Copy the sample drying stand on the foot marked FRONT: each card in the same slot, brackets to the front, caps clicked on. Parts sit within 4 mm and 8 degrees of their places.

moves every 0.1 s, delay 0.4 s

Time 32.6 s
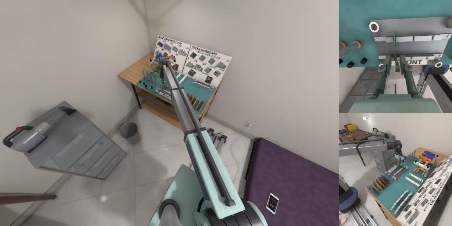C555 R487676463500600500583500445022e493619438

R561502461
R562508460
R562510460
R562512460
R562514460
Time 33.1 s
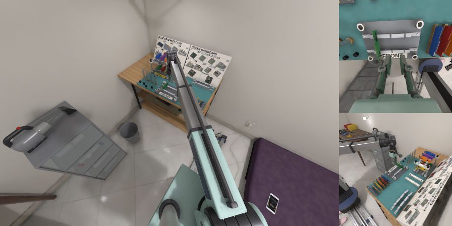C555 R506665450500600500583501445022e511610425

R558517462
R552522466
R541525473
R526526483
R512521492
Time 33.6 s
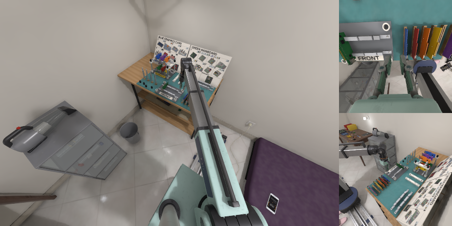C555 R534671433499600501583501445022e534614409

R504514498
hold
hold
hold
R500505500
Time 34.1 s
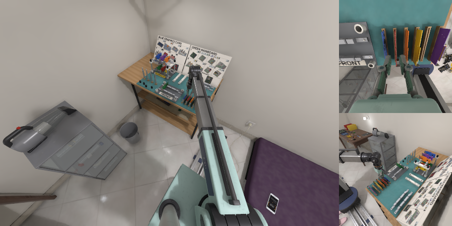C555 R542680427500600500583501445022e543622402

R500510500
R499516500
R499518500
R499519500
R500519499
R500518499
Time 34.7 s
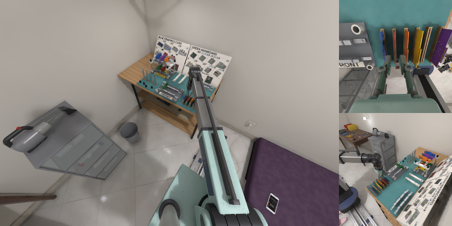C555 R542683427500600500583500445022e543625402

R500515500
R500511500
hold
hold
hold
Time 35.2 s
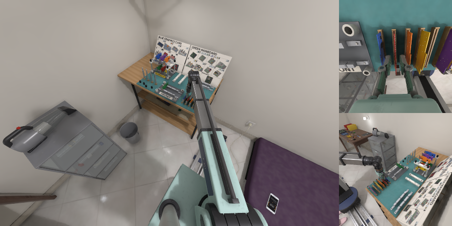C555 R542689427500600500583500445022e543632402

hold
R500500500500500500478
hold
hold
hold
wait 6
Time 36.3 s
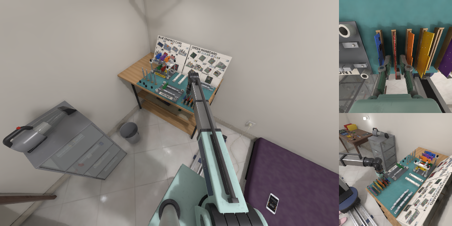C555 R542691427500600500583500445020e543633402

R500496500
R500490500
R500480500
R500470500
R496460503
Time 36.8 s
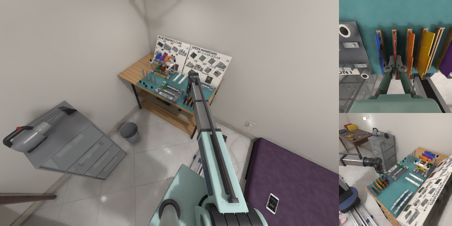C555 R542691427500600500583501445000e543633402

R488451508
R476451515
R464457523
R454472530
R448487534
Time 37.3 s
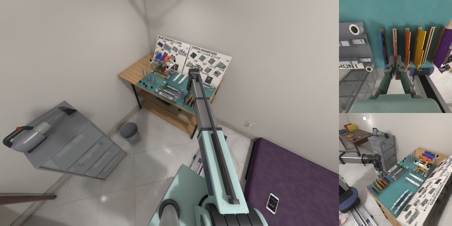C555 R541679428500600500583500445000e542622403

R444499537
R443505537
R443510537
R444513536500500500500
R449519533
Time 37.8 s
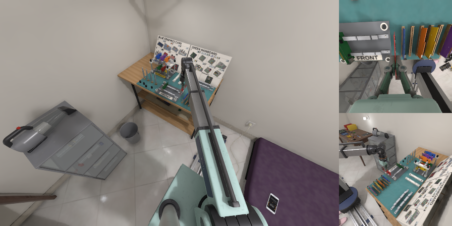C555 R521668441500600500583500445000e526612414

R457525527
R470528519
R484526510
R494520504
R499512501
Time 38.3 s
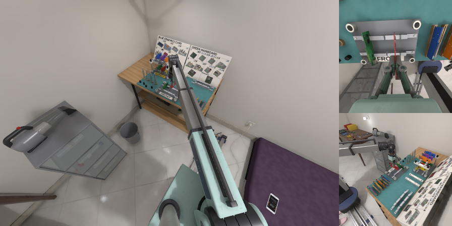C555 R502674453500600500583500445000e506618429

hold
hold
hold
hold
R500501500
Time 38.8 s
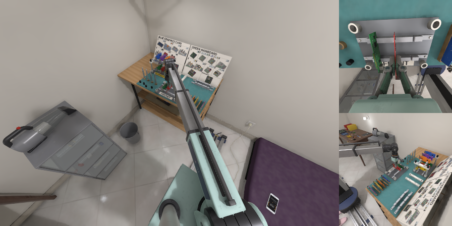C555 R497682456500600500583500445000e503624431

R499502500
R499505500
R499506500
R500507500
R500508500
R500508500
R500508500
R500508500
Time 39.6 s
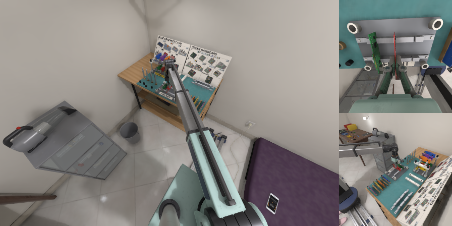C555 R497683456500600500583500445000e503626431

R500508500
R500507500
R500505500
hold
hold
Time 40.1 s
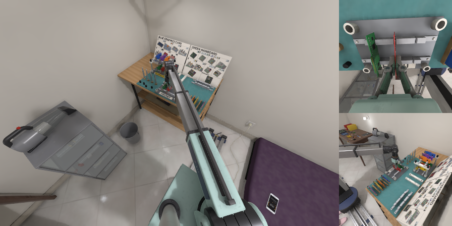C555 R497687456500600500583500445000e503629431

R500501500500500500516
hold
hold
hold
hold
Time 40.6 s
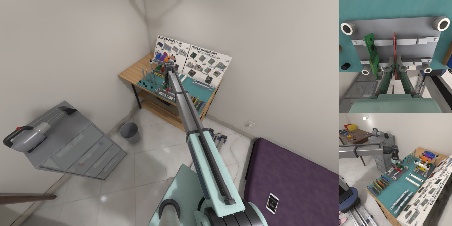C555 R497688456500600500583500445000e503630431

hold
R500496500
R500488500
R501475499
R503459498
R511451493
R524450485
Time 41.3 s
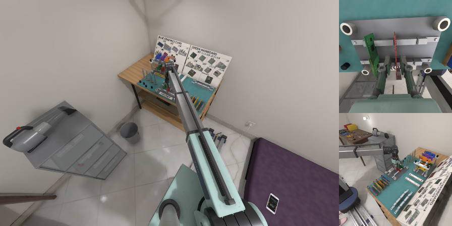C555 R497687456500600500583500445022e503629431

R537460476
R548474469
R553487465
R557495463
R558499462
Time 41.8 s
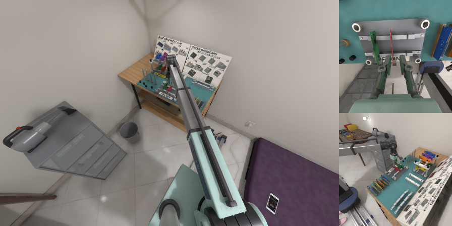C555 R505668451500600500583500445022e508614427

R558502462
R558503462
R558504462
R558505463
R556510463
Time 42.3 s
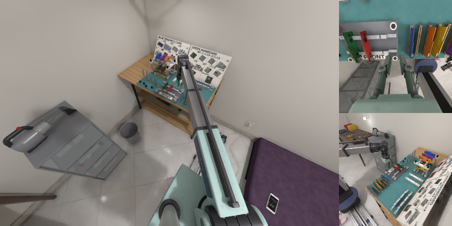C555 R526666437500600500583500445022e528611412

R551517467
R543525472
R531529480
R517529489
R508522495
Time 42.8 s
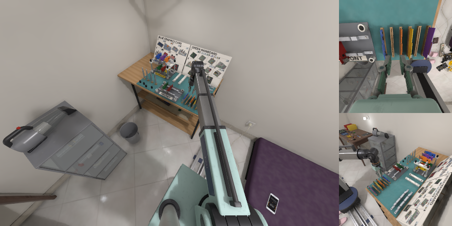C555 R549670422500600500583500445022e549614397

R502513499
hold
hold
hold
R500505500
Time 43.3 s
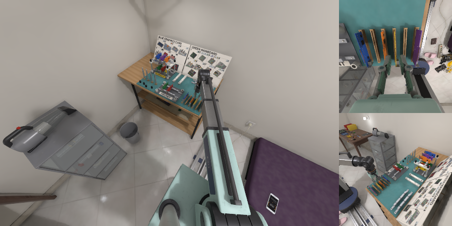C555 R557680417500600500583500445022e556622392

R500511500
R499516500
R499518500
R499518500
R499519500
R500518500
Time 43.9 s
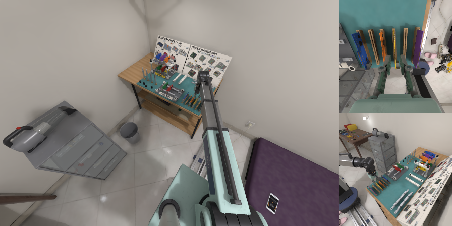C555 R557683417500600500583500445022e555625392

R500516500
R500511500
hold
hold
hold
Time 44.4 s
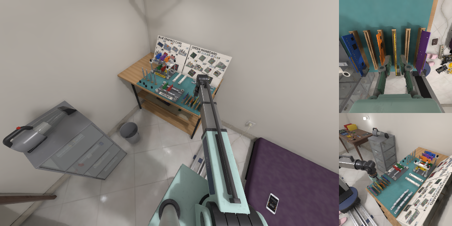C555 R557690417500600500583500445022e555631392

R500500500500500500478
hold
hold
hold
hold
hold
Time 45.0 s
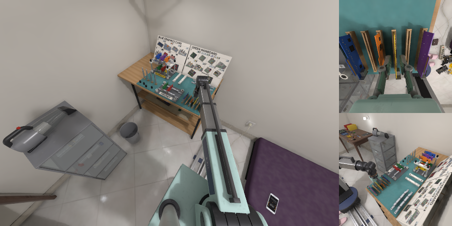C555 R556691417500600500583500445001e555633392

R500499499
R500493499
R500484499
R500471500
R499460501
R493448505
R484442510
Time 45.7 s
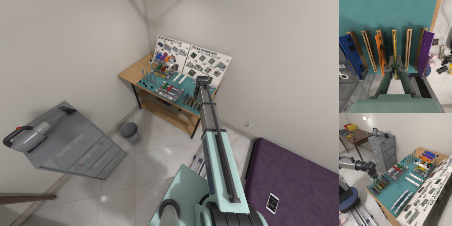C555 R556690417500600500583500445000e555631392

R470448520
R458461528
R447481535
R442496538
R440507539
